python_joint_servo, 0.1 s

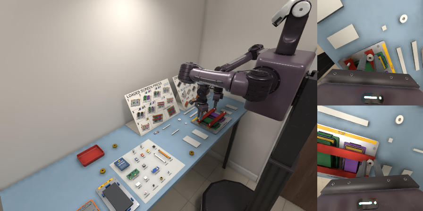R joints 88 49 -116 107 -65 -9 -54, 417 -221 72, 0 0 -100, 35 -94 0, 21. L joints 89 9 -116 93 -63 -2 53, 418 0 72, 0 0 -100, 87 -50 0, 21. Torso joints 846. Base. Camera -82 920 774, 61 -61 -51, -71 -70 -1
right.servo_j([1.541, 0.856, -2.017, 1.875, -1.127, -0.159, -0.940])
right.gripper.move(0.021)
left.servo_j([1.560, 0.160, -2.030, 1.615, -1.105, -0.032, 0.926])
left.gripper.move(0.021)
torso.move(0.846)
base.move(0.000, 0.000, 0.000)

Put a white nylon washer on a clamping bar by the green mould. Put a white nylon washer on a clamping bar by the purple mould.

right.servo_j([1.547, 0.849, -2.032, 1.869, -1.113, -0.156, -0.941])
right.gripper.move(0.015)
left.servo_j([1.578, 0.150, -2.060, 1.618, -1.078, -0.016, 0.938])
left.gripper.move(0.015)
